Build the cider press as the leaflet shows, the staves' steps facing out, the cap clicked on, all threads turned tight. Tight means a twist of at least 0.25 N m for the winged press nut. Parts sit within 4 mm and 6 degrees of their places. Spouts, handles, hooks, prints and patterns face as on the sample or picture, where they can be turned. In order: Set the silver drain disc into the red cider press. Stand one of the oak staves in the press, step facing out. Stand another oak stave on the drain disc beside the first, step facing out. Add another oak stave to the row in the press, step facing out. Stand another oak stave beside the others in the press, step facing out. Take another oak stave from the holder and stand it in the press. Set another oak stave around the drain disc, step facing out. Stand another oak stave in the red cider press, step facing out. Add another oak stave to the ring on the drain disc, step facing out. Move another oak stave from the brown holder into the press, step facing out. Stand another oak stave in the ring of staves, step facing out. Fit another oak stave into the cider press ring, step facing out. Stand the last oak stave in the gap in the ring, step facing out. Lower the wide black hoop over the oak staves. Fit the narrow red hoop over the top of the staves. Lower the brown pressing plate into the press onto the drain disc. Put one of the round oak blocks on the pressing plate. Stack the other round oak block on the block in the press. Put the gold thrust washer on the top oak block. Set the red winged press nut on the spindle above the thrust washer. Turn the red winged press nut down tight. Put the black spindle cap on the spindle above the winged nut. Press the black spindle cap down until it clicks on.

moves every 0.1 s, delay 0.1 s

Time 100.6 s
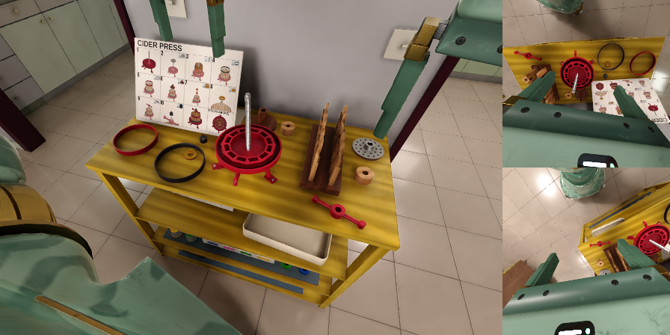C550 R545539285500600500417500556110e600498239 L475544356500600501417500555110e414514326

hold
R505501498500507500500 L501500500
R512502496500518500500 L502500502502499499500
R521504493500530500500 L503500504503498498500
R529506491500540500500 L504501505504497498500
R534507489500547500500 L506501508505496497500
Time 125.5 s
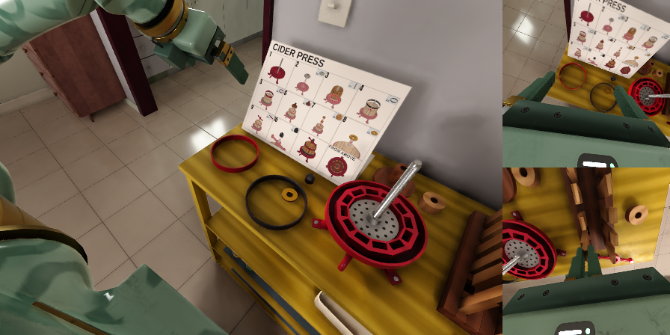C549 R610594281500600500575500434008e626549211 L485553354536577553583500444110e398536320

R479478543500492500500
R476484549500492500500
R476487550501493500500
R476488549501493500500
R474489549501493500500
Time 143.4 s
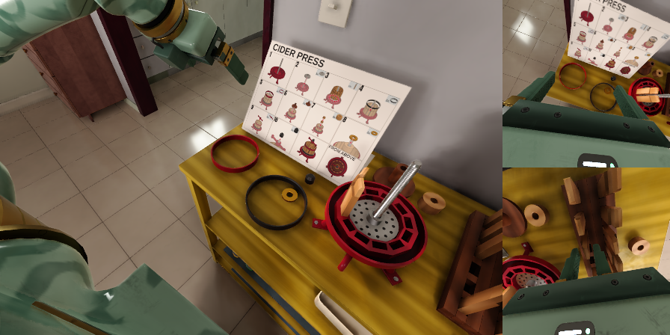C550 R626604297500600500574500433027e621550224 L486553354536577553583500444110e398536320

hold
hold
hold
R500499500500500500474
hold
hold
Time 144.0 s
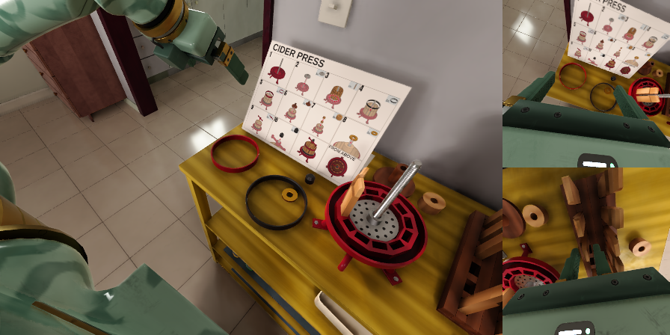C550 R626605297500600500574500433022e621551224 L486553354536577553583500444110e398536320

hold
R499496500
R499489500
R499478500500501500500
R499466499500503500500
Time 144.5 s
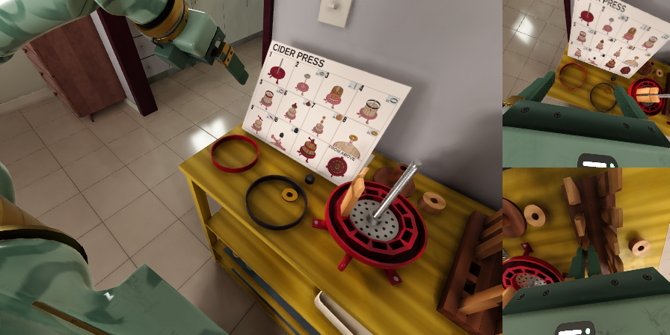C550 R626603297500600500574500433008e621550224 L486553354536577553583500444110e398536320

R490462504500506500500
R474467512499508500500e494487515
R461476519499509500500e489493524
R456482522500510500500
R454485523500509500500
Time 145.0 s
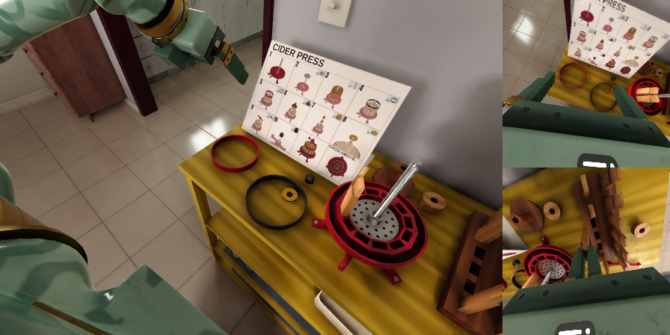C550 R616587302500600500565500424008e619542230 L485553354536577553583500444110e398536320

R453487522500509500500
R454487523500509501500
R454488523500509501500
R454488523500508500500
R454488522500508500500
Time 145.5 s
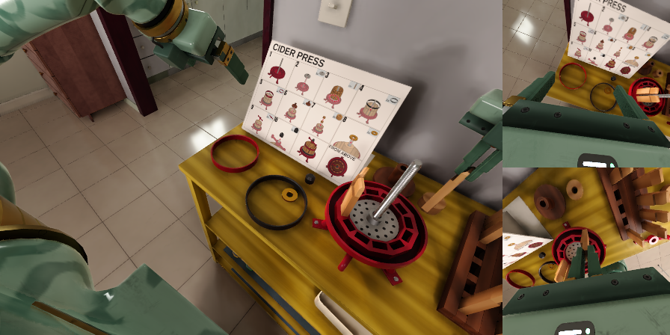C550 R592580314500600500551500414008e609539245 L486553354536577553583500444110e398536320

R454490523500509500500
R453493523500510500500
R460502519501510500500
R473516513501509500500
R487523507501506501500
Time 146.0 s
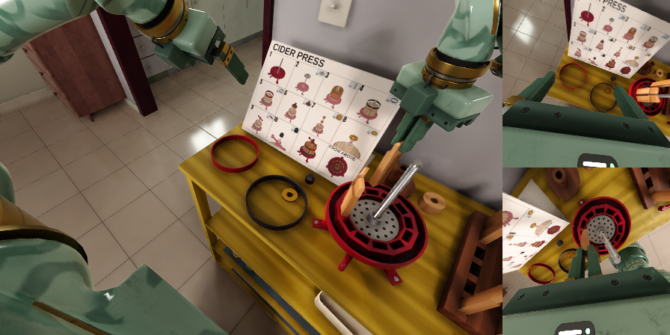C550 R568577326501600499536499407008e592536260 L486553354536577553583500444110e398536320

R495520502500503501500
R499512500
R500506499
hold
hold
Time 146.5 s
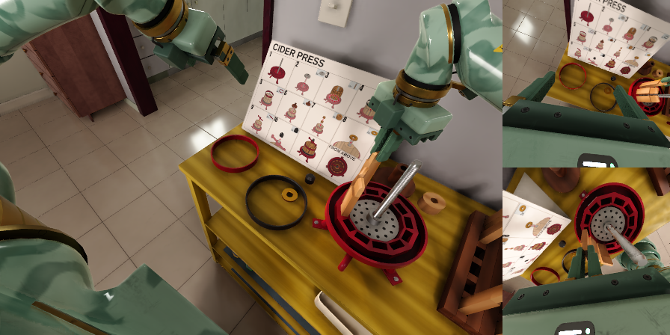C550 R564585328500600500530500405008e589542262 L486553354536577553583500444110e398536320

hold
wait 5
R501502498501501499500
R502505496501501498500e506500496
R501505497e505498496
R500503498e502498499
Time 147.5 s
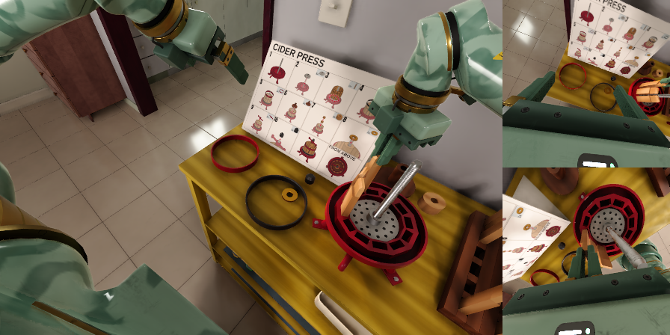C550 R565587327502600500529500404008e590543261 L486553354536577553583500444110e398536320

R499505499e501501499
R498507499
R499509499
R500510500
R501509500
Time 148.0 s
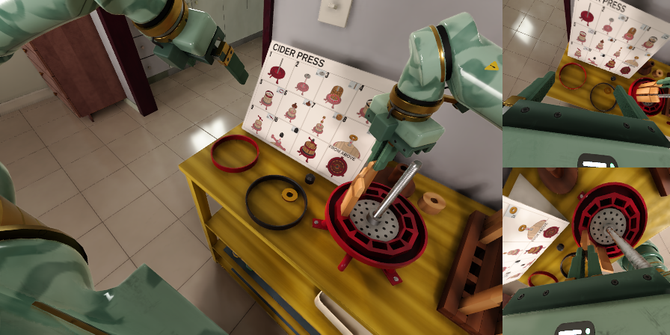C550 R564591327502600500530500404008e591544261 L486553354536577553583500444110e398536320

R501507500
hold
R500501499
hold
hold
R500501499500500500519
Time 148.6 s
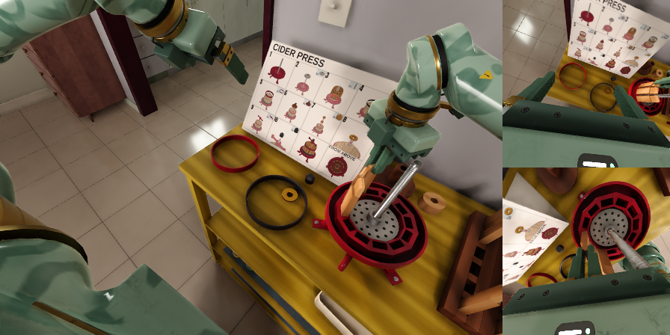C550 R565593327501600501530500404008e591545260 L486553354536577553583500444110e398536320

hold
hold
R500501500
hold
hold
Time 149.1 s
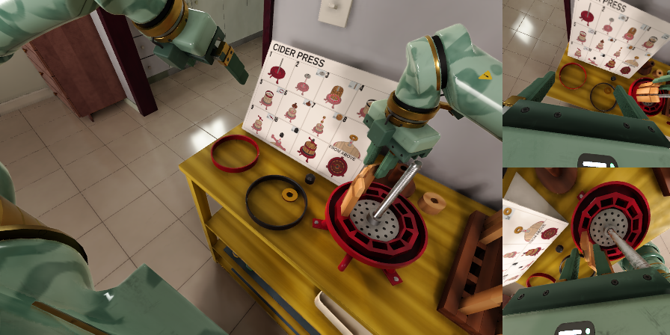C550 R565593327502600500530500404027e591545260 L486553354536577553583500444110e398536320

hold
hold
hold
hold
R500498499
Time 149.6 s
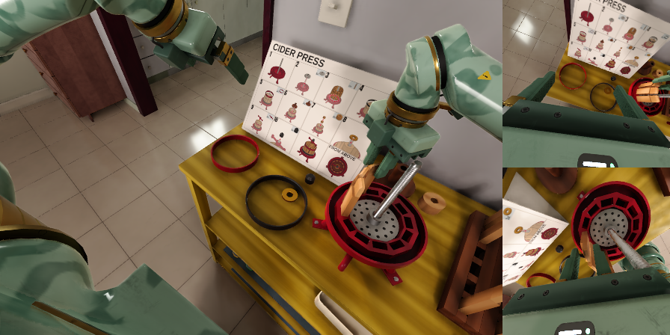C550 R565593327502600500530500404027e591545260 L486553354536577553583500444110e398536320

R500492499
R500484500
R502472499500497500500
R507464497500494500500
R524472492500492500500
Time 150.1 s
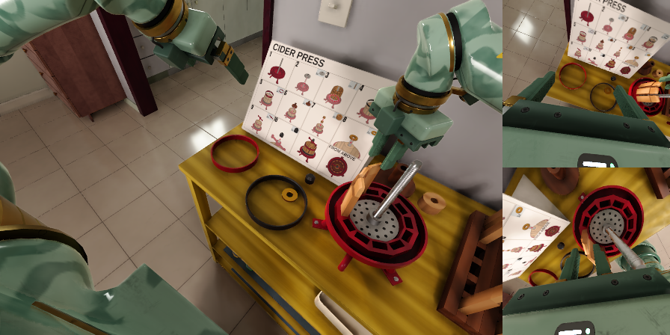C550 R565585327502600500532500405027e591541260 L486553354536577553583500444110e398536320

R541486486500491500500
R550497484500490500500
R551501484500490500500
R550503484500491500500
R550504483500492500500
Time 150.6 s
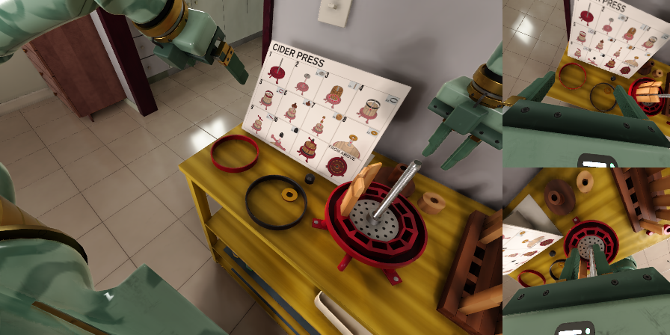C550 R588580320501600501548500412027e603535251 L486553354536577553583500444110e398536320

R551505483500492500500e520504478
R551505484500491500500
R550505484500491500500
R550506484500491500500
R550508484500491500500
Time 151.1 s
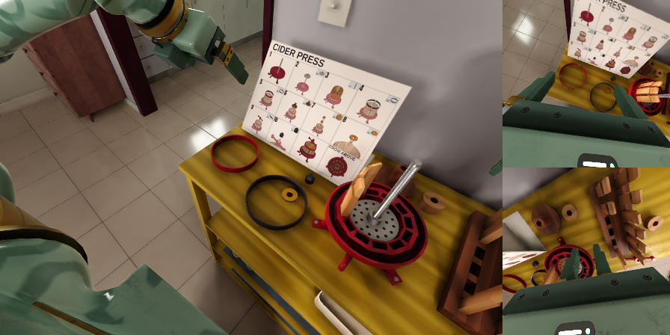C550 R615583311500600501562500421027e613536240 L486553354536577553583500444110e398536320

R547513485500491500500
R534521489500492500500
R520528493500493499500
R508525497500495499500
R502517499
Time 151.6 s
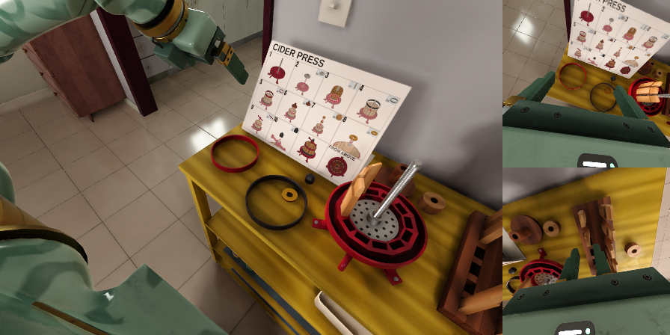C550 R634593305500600500573500431027e617539235 L486553354536577553583500444110e398536320

R499508500
R499503500
R500501500
R500500500
hold
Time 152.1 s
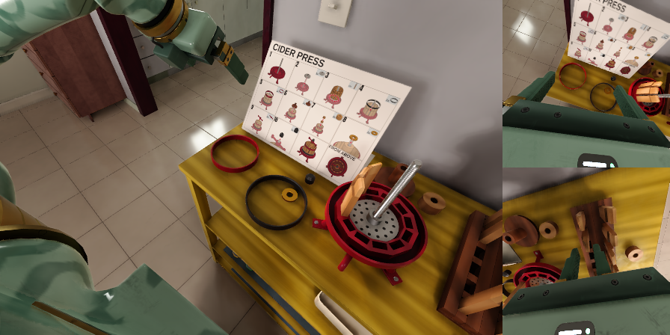C550 R634597305500600500573500432027e617542235 L486553354536577553583500444110e398536320

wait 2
R499505499500499500500
R499511499
R500515499
R500516499
R500513499
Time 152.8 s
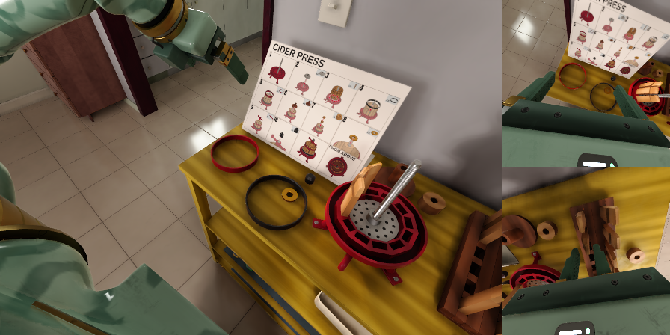C550 R634601305500600500574500433027e617544234 L486553354536577553583500444110e398536320

R500509500
hold
hold
R499499499
hold
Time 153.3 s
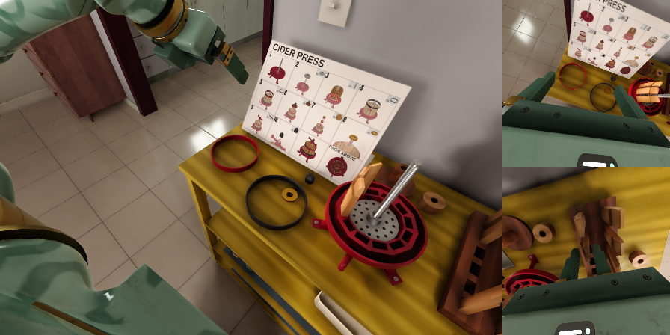C550 R634605305500600500574500433027e616547235 L486553354536577553583500444110e398536320

hold
R500499500500500500474
hold
hold
hold
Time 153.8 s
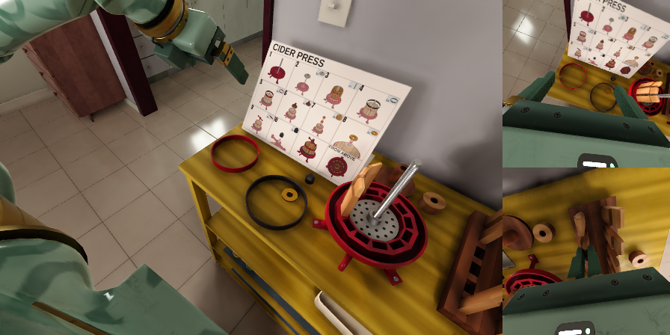C550 R634605305500600500574500433008e616547235 L486553354536577553583500444110e398536320

hold
R500493499
R500484499
R500472500500503500500
R497465501500508500500
R483465506500514500500
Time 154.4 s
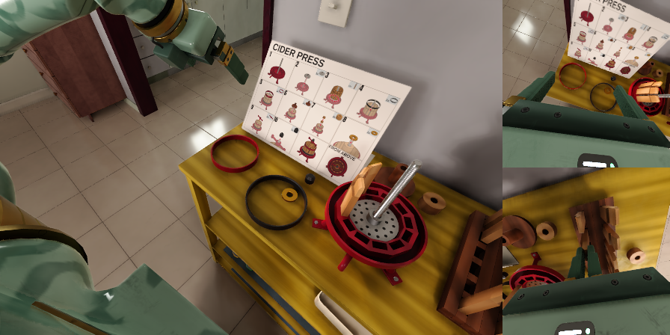C550 R634599305500600500573500432008e617543234 L486553354536577553583500444110e398536320

R468471511499518500500
R459478515499519500500
R456483516499519501500
R454485517500518501500e487500517
R454487517500518500500
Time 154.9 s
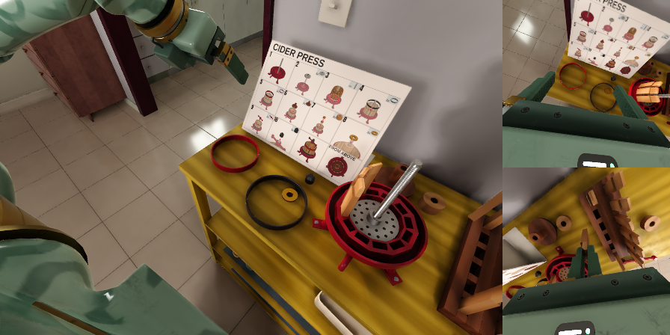C550 R618585311500600500548500412008e614536239 L486553354536577553583500444110e398536320

R454488517500518500500
R454488517500518500500
R454488517500518501500
R454489517500518501500
R453491517500519500500
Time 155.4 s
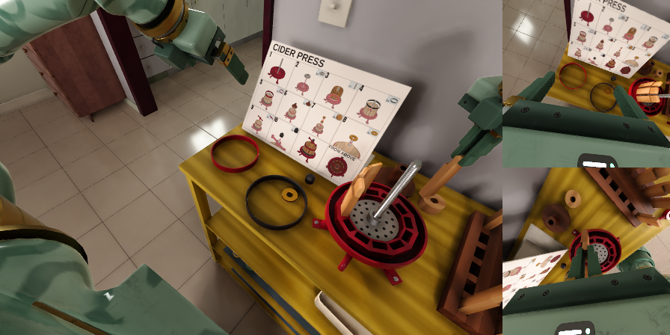C550 R593578321500600500516500401008e604535250 L486553354536577553583500444110e398536320

R455497517500520500500
R467510512500519500500
R481522507500516500500
R493522502500510501500
R498515500
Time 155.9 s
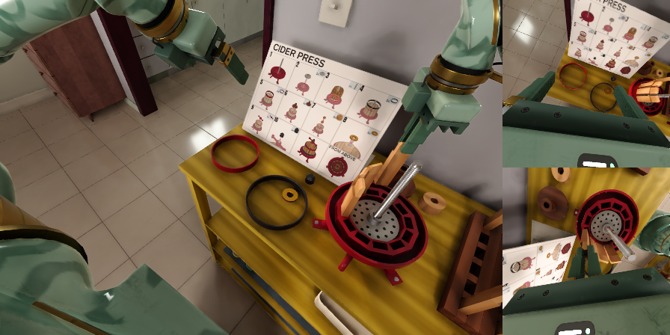C550 R574581328500600500482500402008e592538260 L486553354536577553583500444110e398536320

R500508500500501500500
hold
R500501499
hold
hold
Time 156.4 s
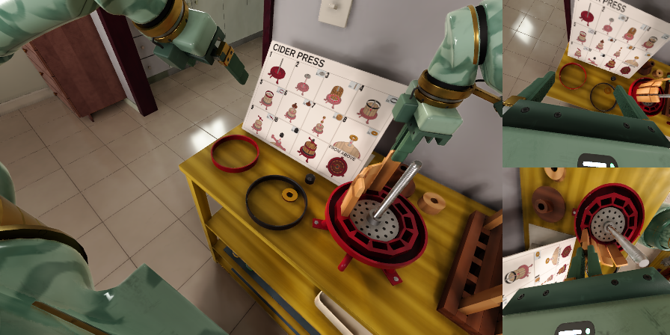C550 R573586329500600499478499402008e592541260 L486553354536577553583500444110e398536320

hold
hold
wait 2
R499501498501500499500
R498503496501500498500
R499504496501500499500
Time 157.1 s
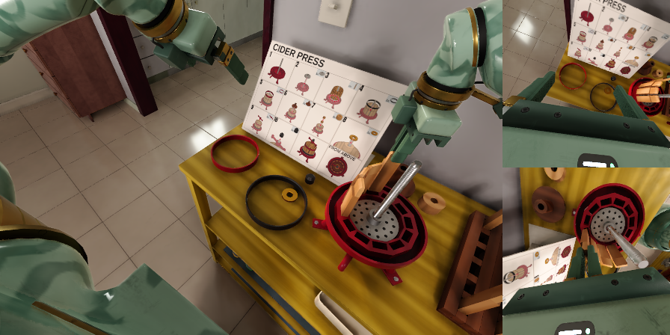C550 R573586328501600500478500402008e592542260 L486553354536577553583500444110e398536320

R499504498
R498505500
R498506500
R499509500
R500510500
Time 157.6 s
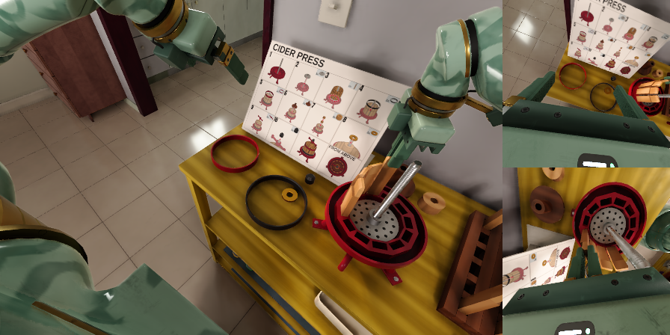C550 R572589328502600501478501402008e593544259 L486553354536577553583500444110e398536320

R500509499
R500507499
R500504500
R500501500
hold
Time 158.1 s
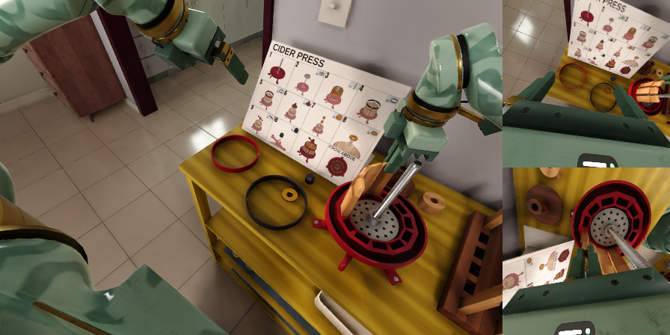C549 R573593328501600501478501402008e593546259 L486553354536577553583500444110e398536320

hold
R500500500500500500519
hold
hold
R500500499
hold
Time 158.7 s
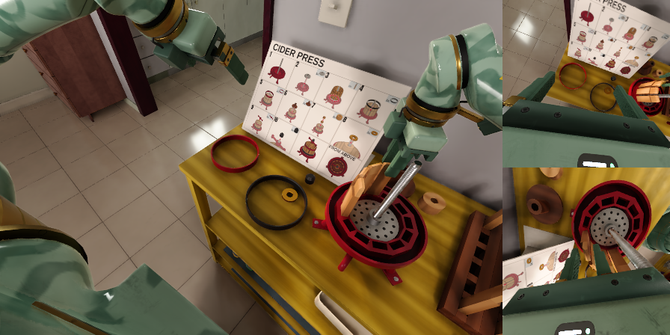C550 R572593328502600500478501402027e593546259 L486553354536577553583500444110e398536320

hold
hold
R500491499
R500482499500499500500
R504470498500494500500
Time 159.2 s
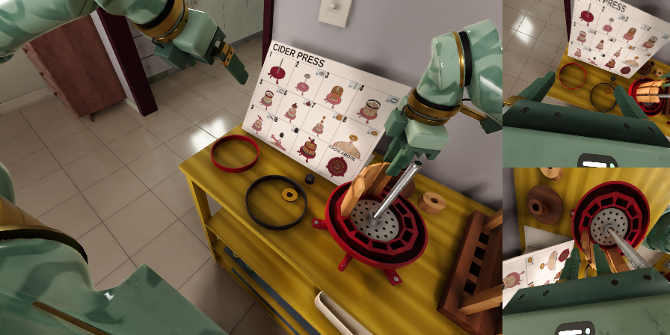C550 R573591328502600501478501402027e593546259 L486553354536577553583500444110e398536320

R510464495500489500500
R526473488500484500500
R543487480500481500500
R552498476500481500500
R552502476500482500500
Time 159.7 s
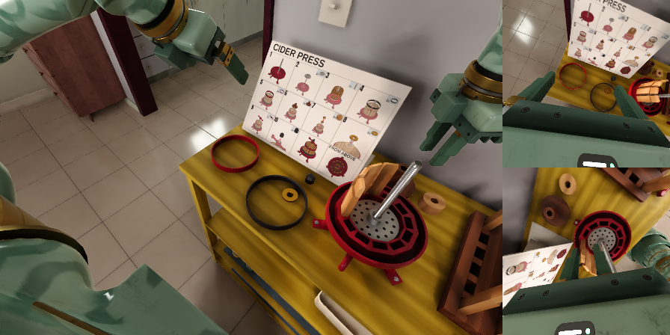C550 R586579322501600501504501400027e601536253 L486553354536577553583500444110e398536320

R550504477500482500500
R551504477499482500500
R552504477499483500500
R552505477500483500500
R551505477500483500500
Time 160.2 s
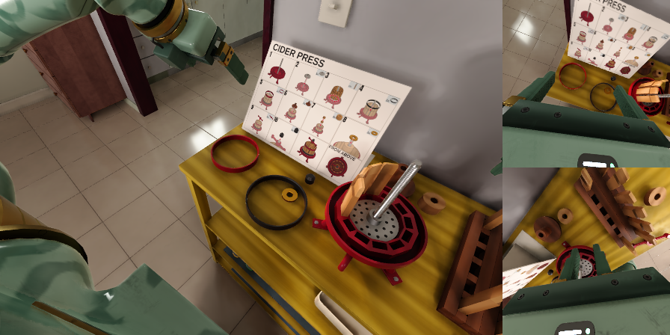C550 R614581309500600500536500407027e614535238 L486553354536577553583500444110e398536320

R551505477500482500500
R551508477500482499500
R548512478500482499500
R536521483500482500500
R522528490500484500500
